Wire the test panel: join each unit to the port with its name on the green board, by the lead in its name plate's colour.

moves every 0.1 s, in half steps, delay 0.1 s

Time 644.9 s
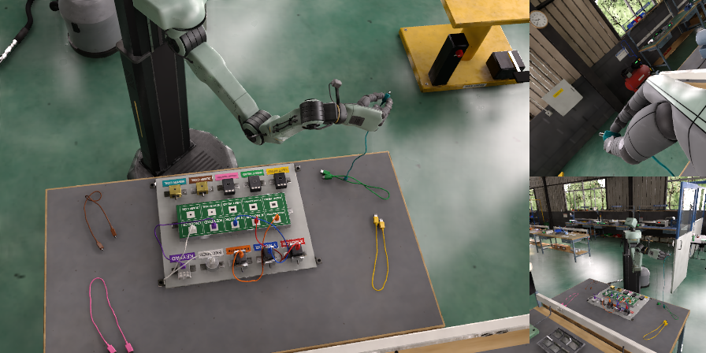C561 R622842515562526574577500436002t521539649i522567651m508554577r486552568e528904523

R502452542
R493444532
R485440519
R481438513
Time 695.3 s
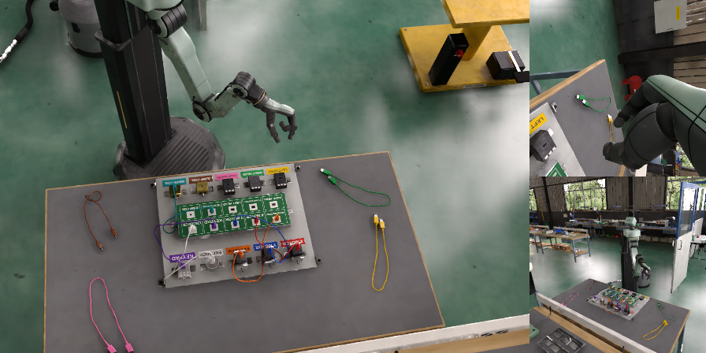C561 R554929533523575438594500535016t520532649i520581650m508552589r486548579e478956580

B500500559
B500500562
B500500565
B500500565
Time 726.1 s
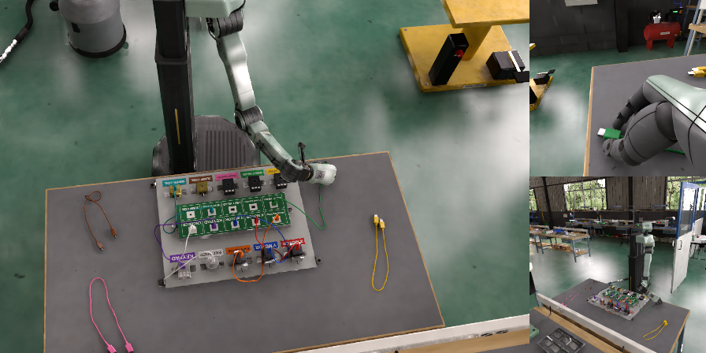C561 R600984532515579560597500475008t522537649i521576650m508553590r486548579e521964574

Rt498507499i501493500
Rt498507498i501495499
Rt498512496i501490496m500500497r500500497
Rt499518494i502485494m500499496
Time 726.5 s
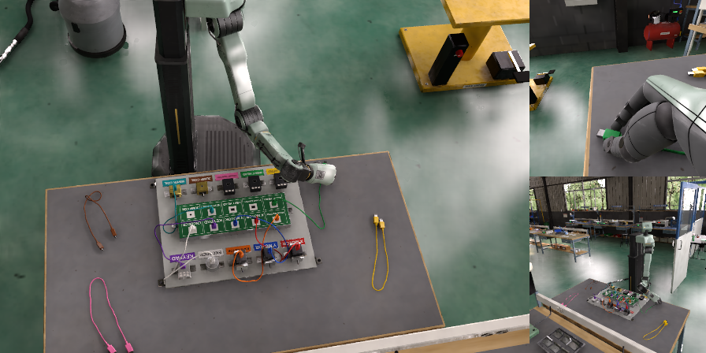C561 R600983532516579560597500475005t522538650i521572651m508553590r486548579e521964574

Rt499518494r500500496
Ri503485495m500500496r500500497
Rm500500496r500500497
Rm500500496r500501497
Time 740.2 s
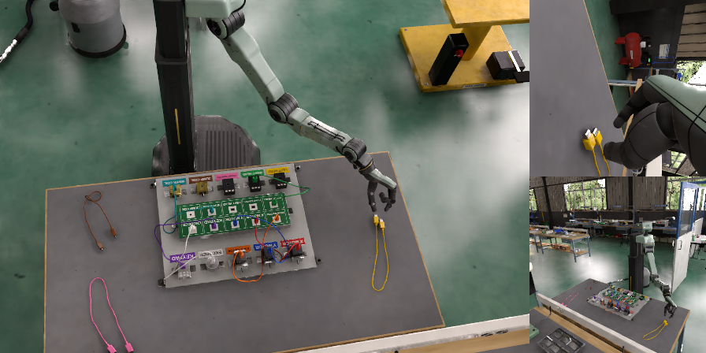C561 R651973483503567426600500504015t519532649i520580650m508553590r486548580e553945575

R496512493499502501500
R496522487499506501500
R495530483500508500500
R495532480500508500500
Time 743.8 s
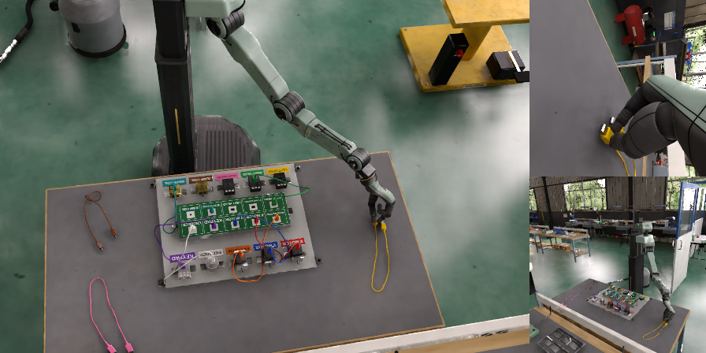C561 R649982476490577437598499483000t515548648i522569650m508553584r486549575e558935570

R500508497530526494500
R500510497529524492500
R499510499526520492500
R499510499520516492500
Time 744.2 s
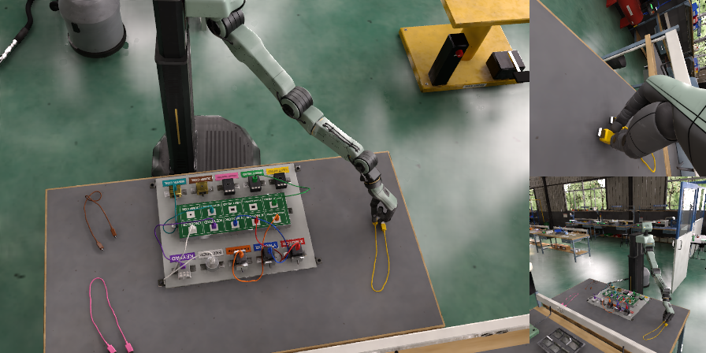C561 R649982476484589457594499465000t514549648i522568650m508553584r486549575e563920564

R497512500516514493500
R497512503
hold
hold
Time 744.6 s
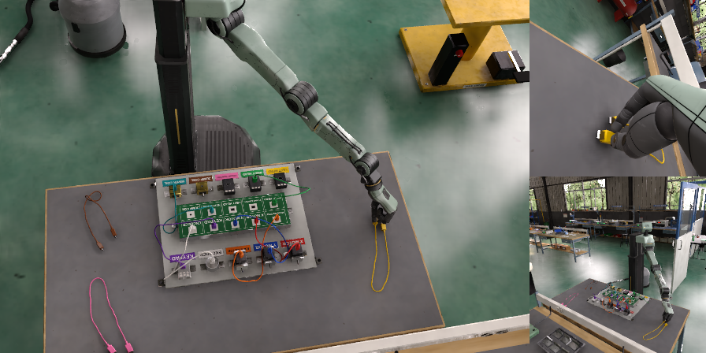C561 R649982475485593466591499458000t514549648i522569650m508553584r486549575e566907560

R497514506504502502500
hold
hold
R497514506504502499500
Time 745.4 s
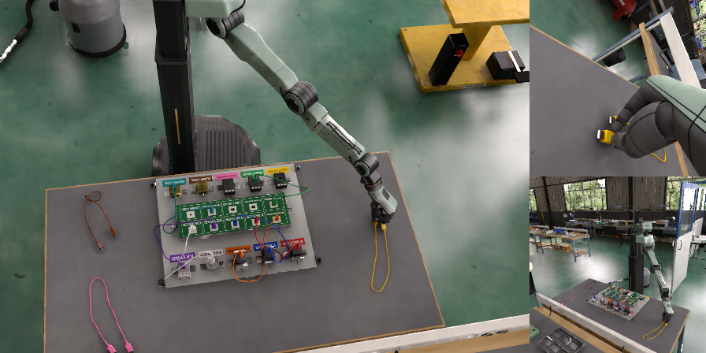C561 R648982476486594468590499456000t514550647i522569650m508553584r486549575e566906559

R497514506503502500500
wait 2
Rt504499501
Rt501500500i500499500
Rt500499500i500501500
hold
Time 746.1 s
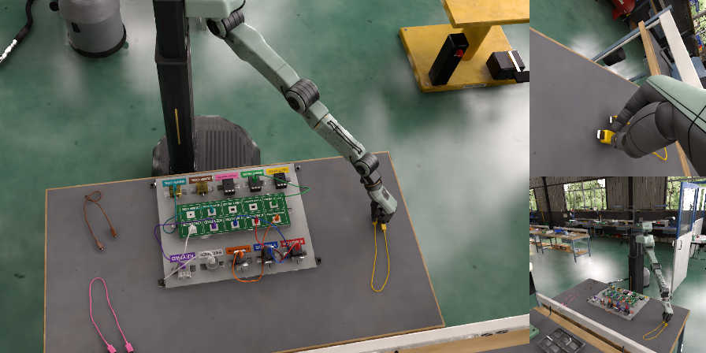C561 R648982476486594469589499455000t514550647i521570650m508553584r486549575e566902558

Ri500501500
Rt502497501i500501500
Rt502494501i499503500
Rt504486502i499508500m500500502r500500502
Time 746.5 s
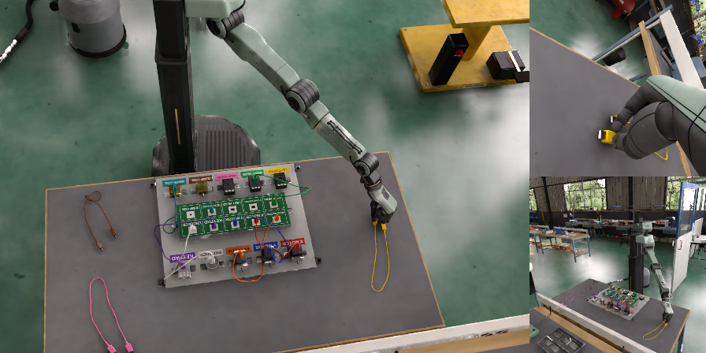C561 R648982476486594469589499455000t512550647i521571650m508553584r486549575e566902559

Rt507479502i498513500m500500503r500500503
Rt510475502i499511500r500500504
Rt511478501i499506500m500500503
Rt506491500i500501500r500500502
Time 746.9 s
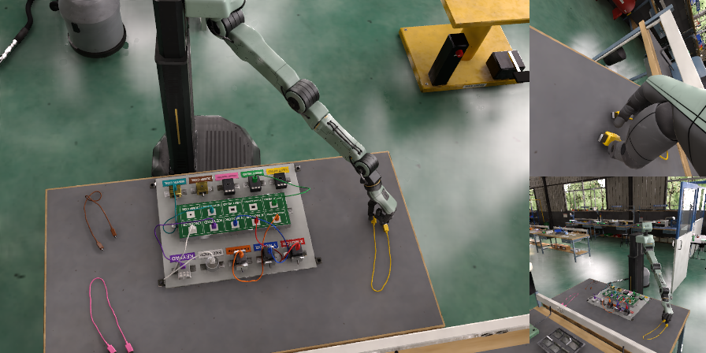C561 R648983476485594470589499455016t517532648i520583650m508553587r486549578e566903558

R500502503t500503500i500499500m500500502
Rt499504501i500499500
Rt499506500i500497499m500500499r500500498
Rm500500497r500500497
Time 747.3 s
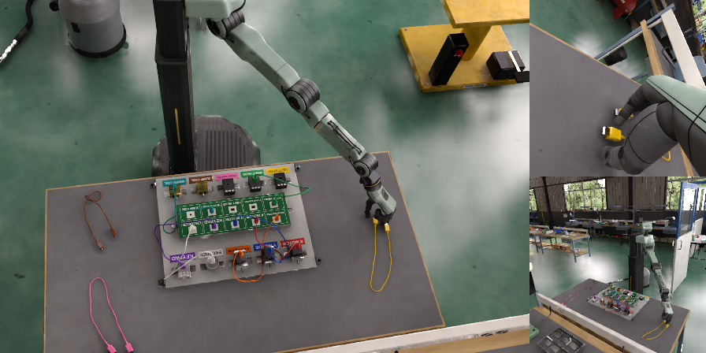C561 R648983477485594470589500455023t520526648i520584650m508552589r486549579e567901558

Ri500498500m500500496r500500497
Rm500500497r500501497
Rm500500498
R500504500500498500500t500502500i500499500
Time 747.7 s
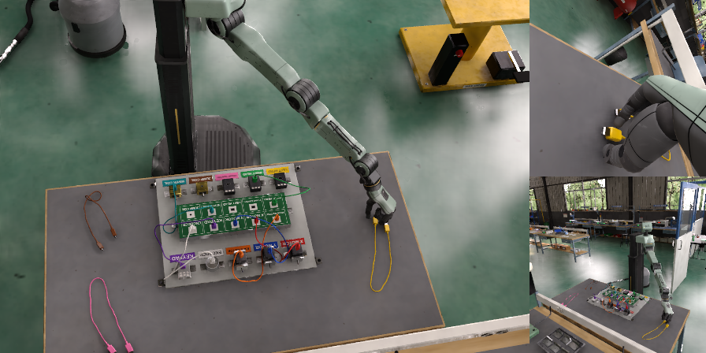C561 R648983477485594470589500455018t519529648i520581650m508553585r486549575e567901558

R498510504499496501500m500500499
R497514506497492503500t500502500
R498514504497492503500i500499500
Rt501502500
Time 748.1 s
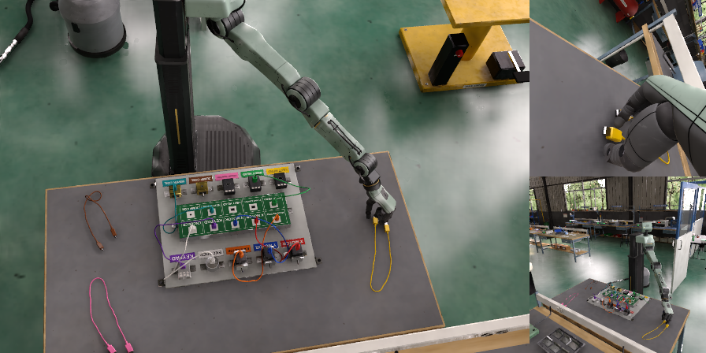C561 R648983477486593467591499458017t519531648i520581650m508553584r486550575e567899558

hold
hold
R501514499496492504500
R501514499494490505500
hold
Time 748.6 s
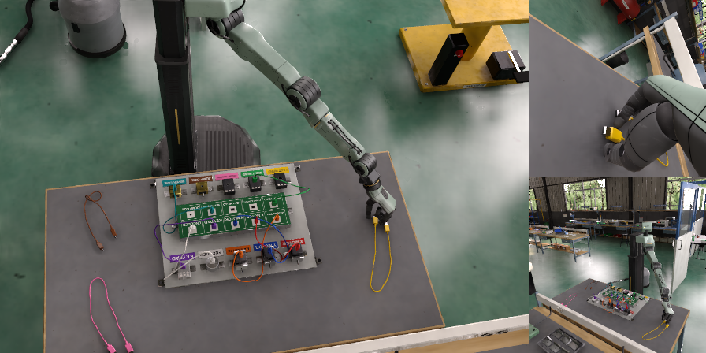C561 R648983477486593465592500461016t519531648i520579649m508553584r486550575e567899558

Ri500500501
hold
Rt501502500
R496514501501498501500t500502500i500501500
R497514500497494503500i500502500
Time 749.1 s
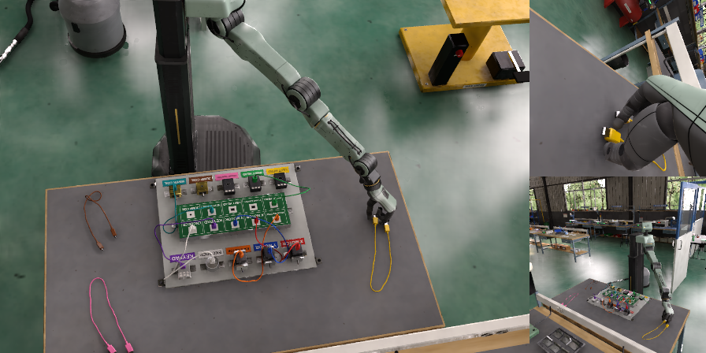C561 R649983476486592463593499463013t519532648i521577650m508552584r486550575e567899558

R499516499497494503500t500501500m500500501r500499501
R499514499497494503500
Ri500503501m500500502
Rt501500500r500500501
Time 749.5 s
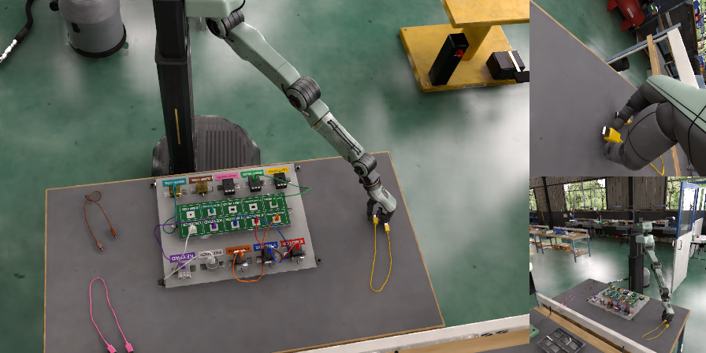C561 R649983476487591460594499467012t519533648i521576649m508552584r486549575e567899558

hold
Rm500500501r500500501
Ri499504501
Rr500500501
R499514499500496503500m500500501
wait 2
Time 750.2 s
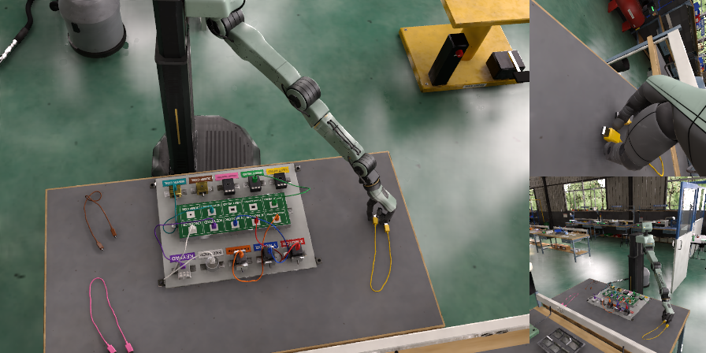C561 R649983476487590459595500469012t519533648i521576649m508552586r486549577e567899558

hold
hold
R499514499
R499512496499498501500
R500510494
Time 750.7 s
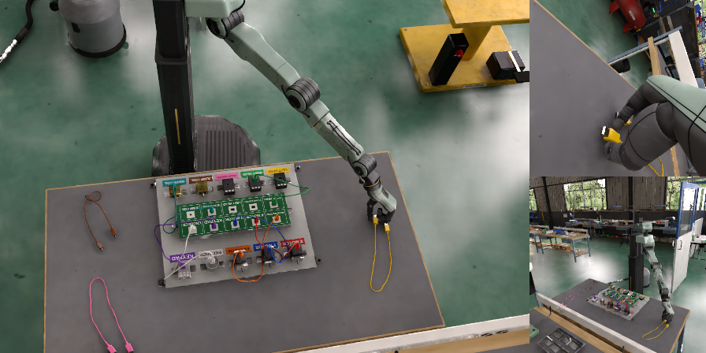C561 R649983476487590459595500469012t519532648i521575649m508552587r486549577e567900558

R502508493497496503500
R502506496497494503500
R502504496496494501500e494532503
R503500494496494501500e488540508
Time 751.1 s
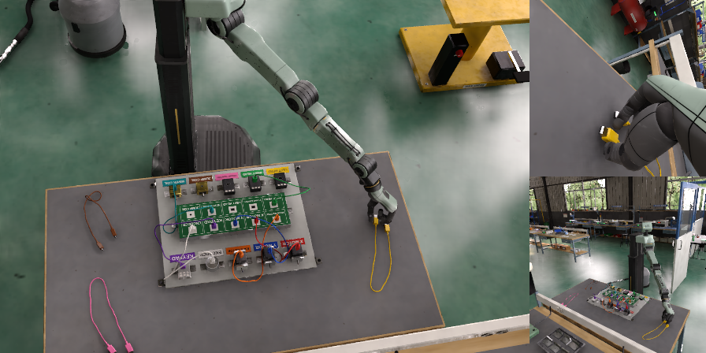C561 R650983475487589457596500472012t519532648i521576649m508552587r486549577e566904559

R502496496496494501500t500499501i499504501m499500503r500500502
R502492496494494503500i499504501
R500488497493492501500i500502500r500500502
R499488501493492501500
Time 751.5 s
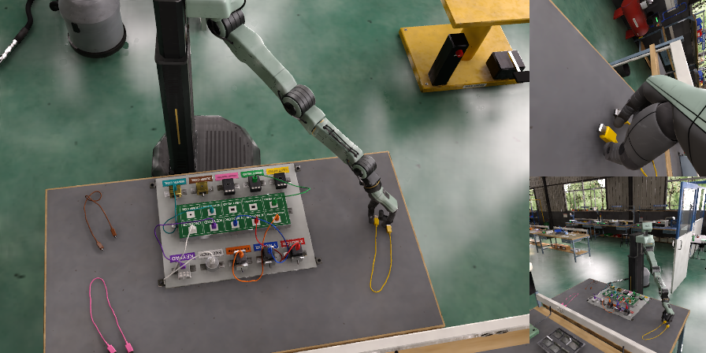C561 R650983473488588453597500476016t519532649i520581650m508552589r486549579e564912560

R497490503494492500500
R498488504494492500500
R494490505494492503500
R494488505494492503500
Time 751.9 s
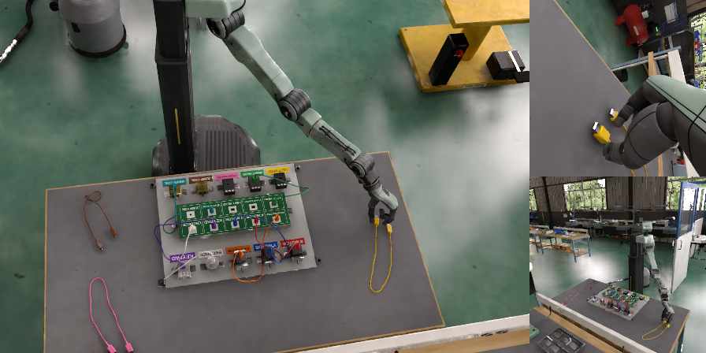C561 R650980473491585448598499483016t519531649i520581650m508552590r486549580e561922562

R494488505494494500500
R493492507496494501500
R494492505496494501500
R496492504
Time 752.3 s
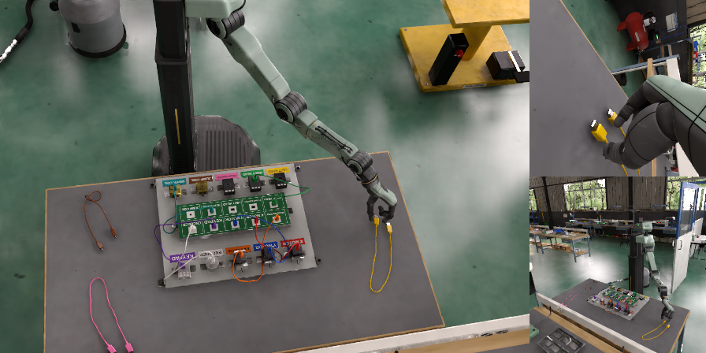C561 R649977475493583445599500488016t519531649i520581650m508552590r486549580e559929564

R497496506499498501500
R498496504
hold
hold
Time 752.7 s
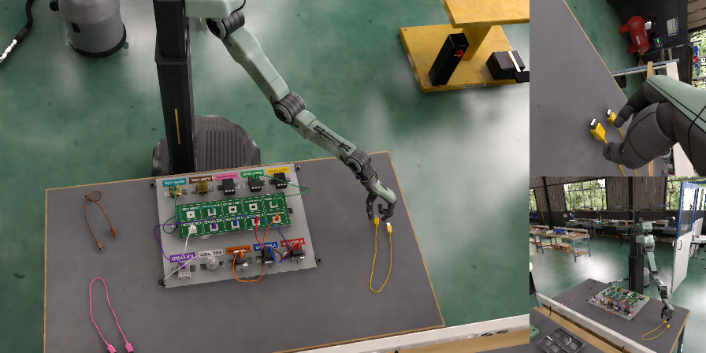C561 R648976476494582443600500490016t519531649i520581650m508552590r486549580e558931565

hold
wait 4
R503508500499498499500
R503518500
R501528499500498500500
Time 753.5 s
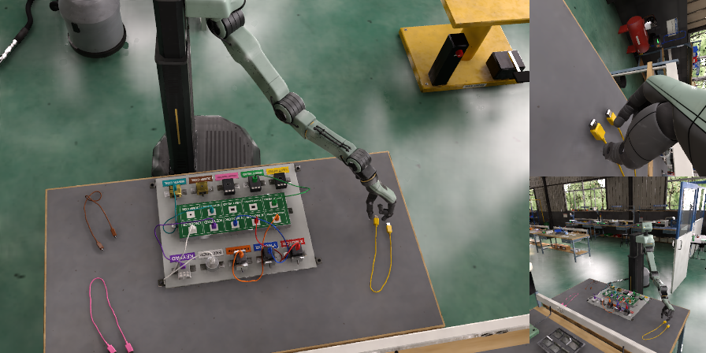C561 R648977476495582443600500491016t519531649i520581650m508552590r486549580e558931565

R503532497
R503524497500498500500
R503514500
hold
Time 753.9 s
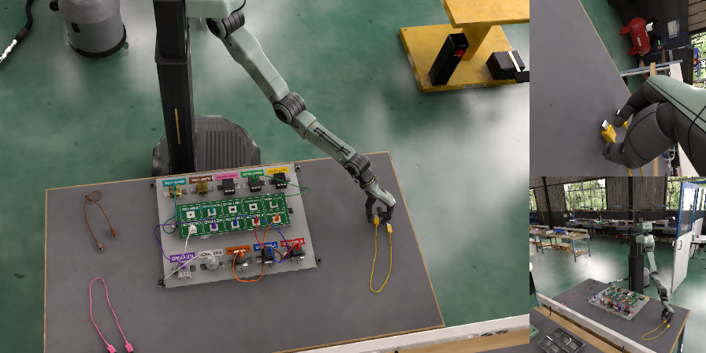C561 R649983475495582443600500492016t519531649i520581650m508552590r486549580e558930565

R500502500
hold
hold
Rt500503500i500498500
Rt500507500i500495500
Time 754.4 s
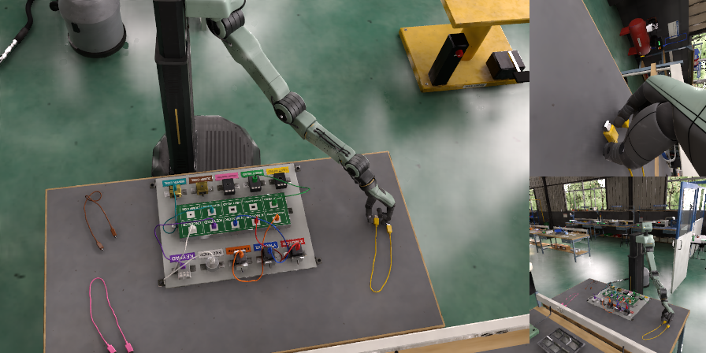C561 R649983475496582443600500492016t519532649i520581650m508552590r486549580e558930565

hold
Rt500506500i500495500
Rt500505500i501495500
Rt500505500i501495500
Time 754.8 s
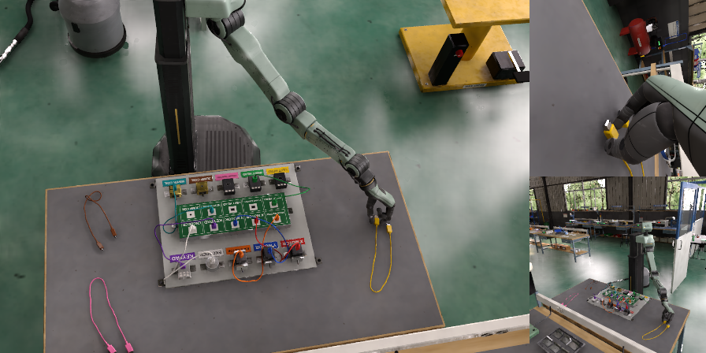C561 R649983475496582443600500492006t520539649i521576650m508552590r486549580e558930565

Rt500506500i501494500
Rt500504499i500496499m500500499r500500499
Rm500500497r500500497
Rm501500496r500500496
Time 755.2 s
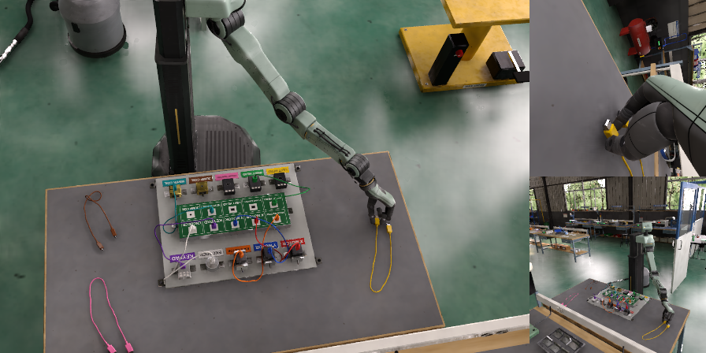C561 R649983475496582443600500492003t519541650i521575651m508552589r486549579e558930565

Rm501500496
hold
hold
R497500503504504499500m500500498r500501499
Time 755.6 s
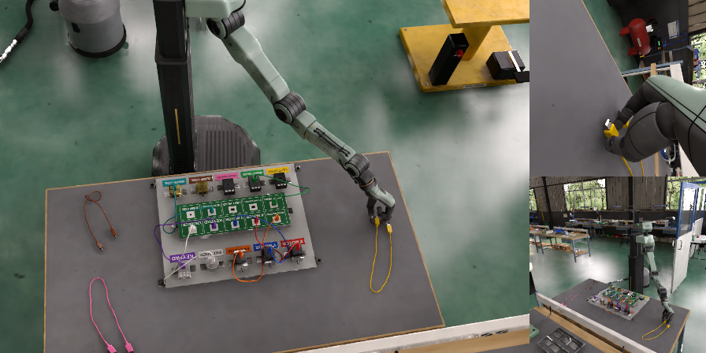C561 R649983475496582443600500492003t519541649i521575651m509553585r486549576e558930565

R496500504510510499500
R493498504517516498500
R490498507521522496500
R486498508526528495500
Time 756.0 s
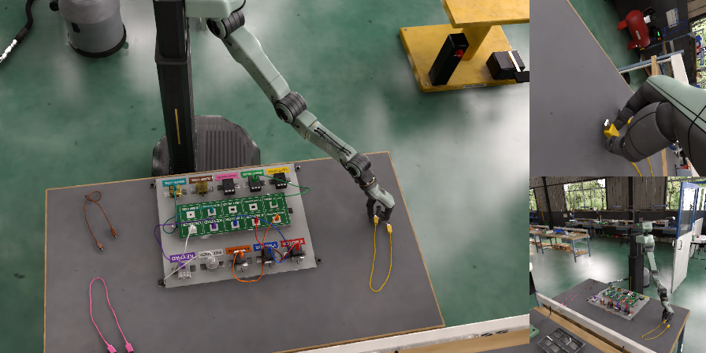C561 R648983476492587451599499483003t519541649i521575651m509553584r486550575e558928564

R484498509529528492500
R483500508527528491500
R483500508527528491500
R484500509526528489500
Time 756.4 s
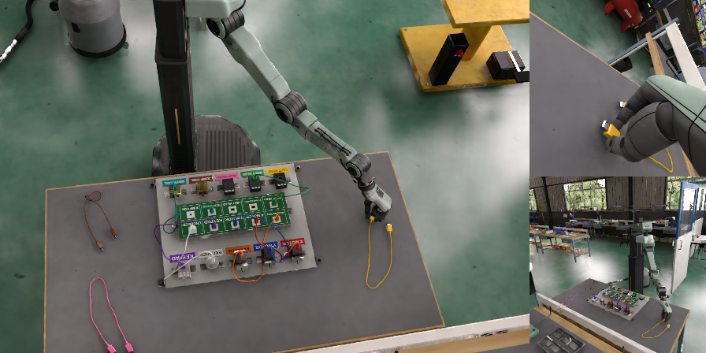C561 R644983479490596473592499462003t519541649i521575651m509553583r486550575e558926562

R484500509524528488500
R481500509524528485500
R481502509524528485500
R480502508523528484500
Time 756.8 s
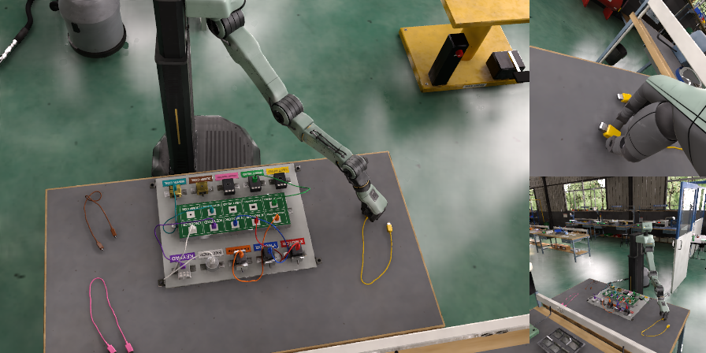C561 R640983482497600493582499442003t519541649i521575651m509553583r486550575e556929561

R483502508522528482500
R487502504520528481500t502502499r500500499
R490502501519528479500
R492502500518528478500
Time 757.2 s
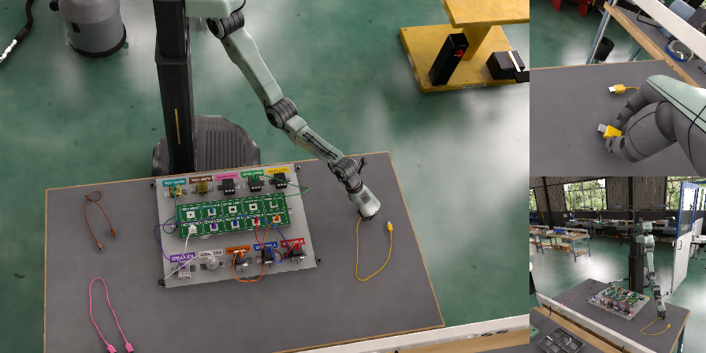C561 R638983484511599509567499426003t519541649i521575651m509553583r486550574e551935562

R493502498518528478500
R493504498516528476500
R494504500515528475500
R494506500512528475500
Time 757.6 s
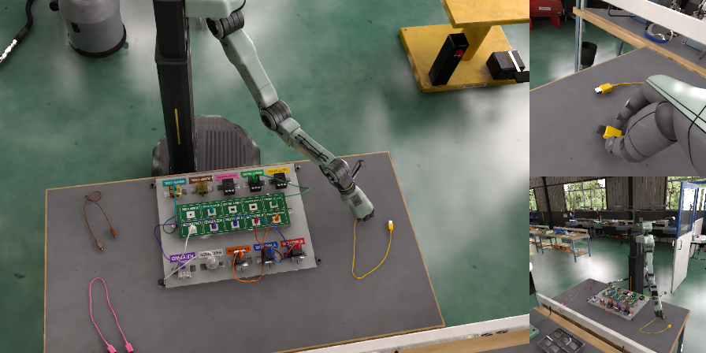C561 R637983484532593517549499413003t520541649i521575651m509553583r486550574e546942563

R496506501511528473500
R497506503511530473500
R497506503508530473500
R496506504505526473500
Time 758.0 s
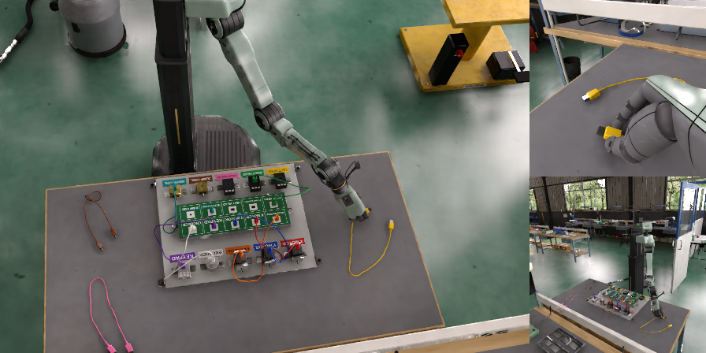C561 R637983484551585516530500405003t520541649i521575651m509553583r486550574e540950568

R496506504505524476500
R497506503503520480500
R500504503502512487500
R501504501500506494500
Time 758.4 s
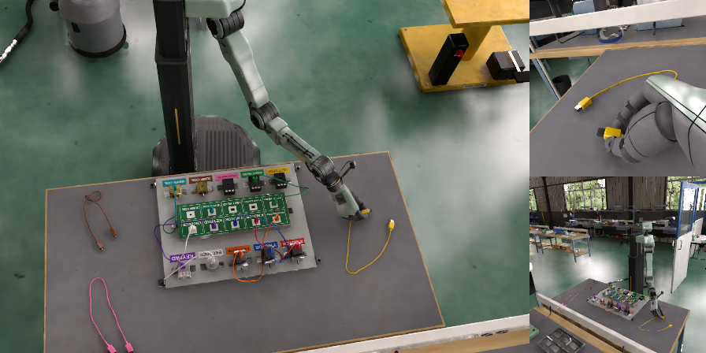C561 R636984484568573508511500401003t521541649i521575651m509553583r486550574e536958574

hold
hold
hold
Rt499506499i501492498
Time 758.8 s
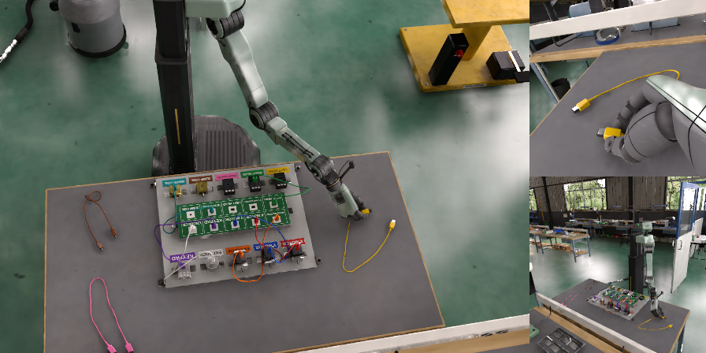C561 R636984484570572507509500400003t521541649i521575651m509553583r486550574e535959575

Rt500511497i502487496m500500498r500500499
Rt500515495i503484494m500500496r500501497
R503502500i503485495
Rt500516495m500500496r500501497
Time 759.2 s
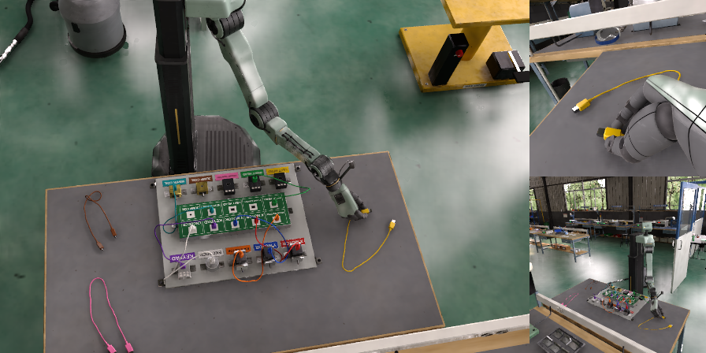C561 R636984484570572507509500400002t521541649i521573650m509553581r486550572e535959575

R503500500r500501497
R503496500i502485495m500501497r500501497
R500486500497498500500
R494462500494496503500t500511497i501489497
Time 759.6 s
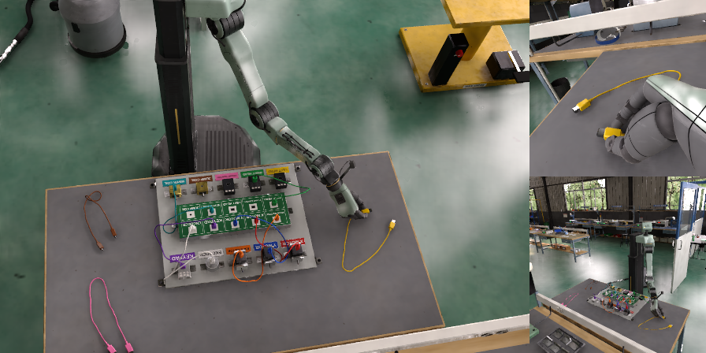C561 R636983485569572507510500400002t520542649i522573650m509553577r486552568e535959575

R483438500490492507500t500507498i500493498
R468418498481486512500
R449408496474480516500t501508498i501492498
R431412497470476520500t501510497i501490497
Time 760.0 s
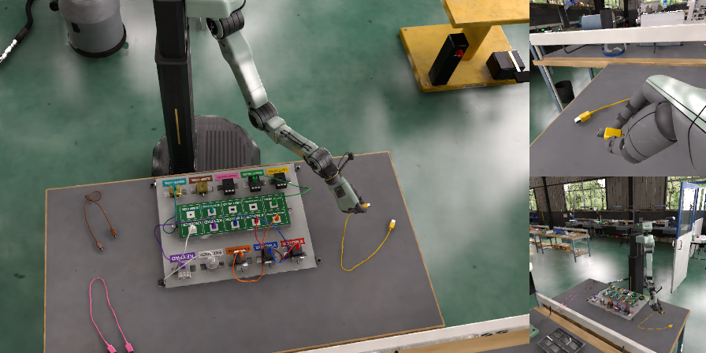C561 R632971484565576505516492402003t519541649i521574650m509554576r486552568e534958574

R415424498468474522500t502511497i502489497
R404436497468472522500t501513496i502487496
R398446497468472522500t501514496i502486496
R394458495468474522500t501516495i502484495
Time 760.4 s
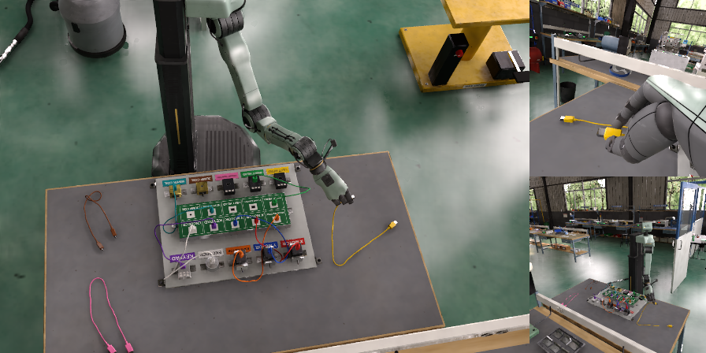C561 R611953483551586494539471413003t520541649i521573650m509554576r486552568e528960572

R390466494468474522500
R387472494468472522500t502515495
R386478495468472522500
R384484497468474522500
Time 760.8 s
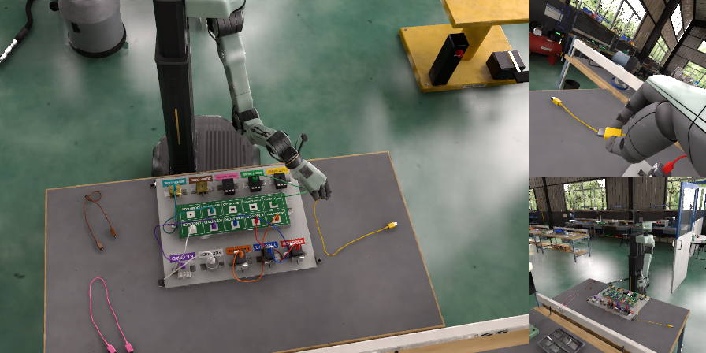C561 R586946481539590481561459432002t520542648i521573650m509554576r486552568e518963570

R384492497468474522500
R384498497468474522500
R383500495468474522500
R383508495468474522500
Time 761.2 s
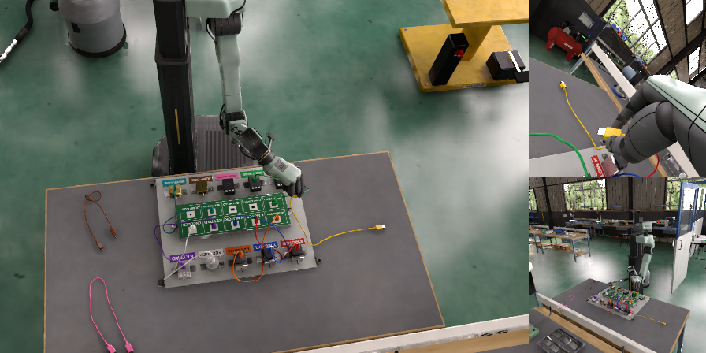C561 R560944480530589464579456456002t520542648i521573650m509554576r486552568e505965570

R383514495468474522500
R384520497468474522500
R384528497470474523500
R387538497470474523500
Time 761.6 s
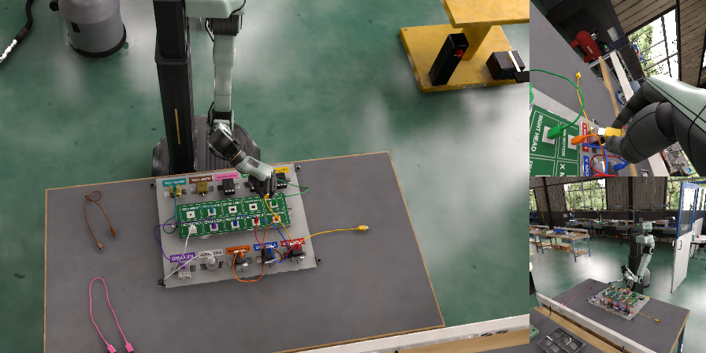C561 R534947479525582448591462484002t520542648i521573650m509554576r486552568e493967572

R394548495468474522500
R410564497470476520500
R426572498473478518500
R452560499480484514500t501513497i502487496
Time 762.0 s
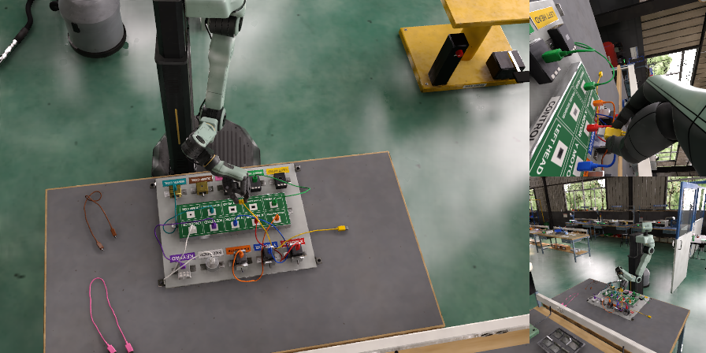C561 R512958477524571434597476510002t520542648i521573650m509554576r486552568e483970577

R476542501488490511500t501511497i502488496r500500499
R492522500493494507500t501510497i502490497m500501499
Rt501507498i501493498
R500500500501502501500m499500500r500500501
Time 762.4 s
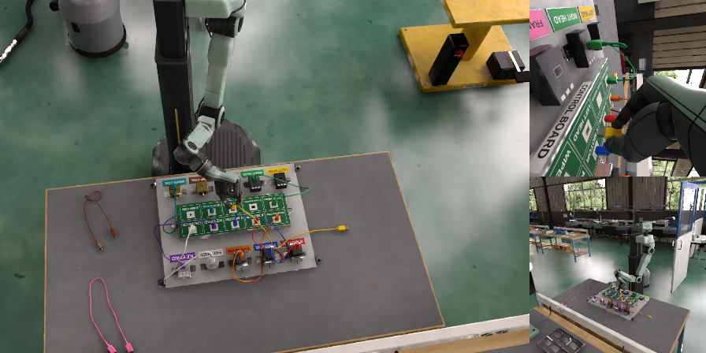C561 R507966477525566429597484519003t520541649i521573650m509554576r486552567e481972581

hold
Rm500499501
hold
R501504504500500503500
R500510508500500506500
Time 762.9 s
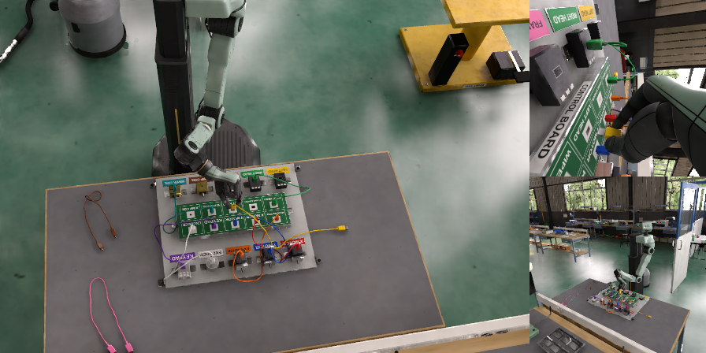C561 R507966477524567429597484518003t520541649i521574650m508554576r486552568e481972581

R500512508498500507500
R501512507498502507500
R501508504
R499506501
